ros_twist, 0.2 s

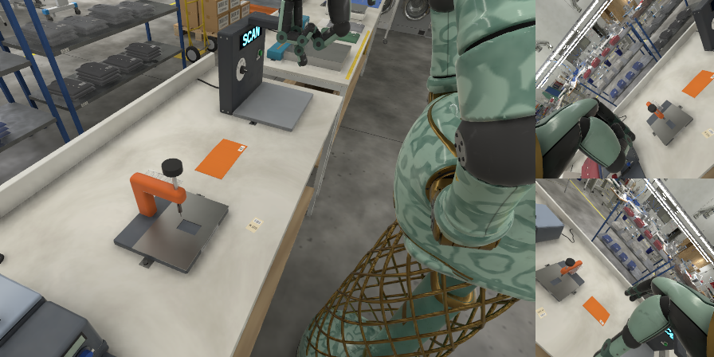R 344 -75 550, 0 0 -100, 100 0 0, 81, tips 13 -10 103, 18 89 104, 3 90 105. L 339 188 523, 2 0 -100, -100 1 -2, 0, tips 18 -38 68, 15 -41 104, 5 -36 63. Camera 257 555 659, 22 -71 -67, -93 -36 8

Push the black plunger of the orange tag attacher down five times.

right_twist: {linear: {x: 0.000, y: 0.000, z: 0.000}, angular: {x: 0.00, y: 0.00, z: 0.00}}
right_gripper: {position: 0.081}
right_thumb: {thumb_x: 0.000, thumb_y: 0.000, thumb_z: 0.000}
right_index: {index_x: 0.000, index_y: 0.000, index_z: 0.000}
right_middle: {middle_x: 0.000, middle_y: 0.000, middle_z: 0.000}
left_twist: {linear: {x: 0.155, y: -0.020, z: -0.141}, angular: {x: -0.01, y: -0.19, z: -0.03}}
left_gripper: {position: 0.000}
left_thumb: {thumb_x: 0.000, thumb_y: 0.000, thumb_z: 0.000}
left_index: {index_x: -0.003, index_y: 0.005, index_z: 0.000}
left_middle: {middle_x: 0.000, middle_y: 0.000, middle_z: 0.000}
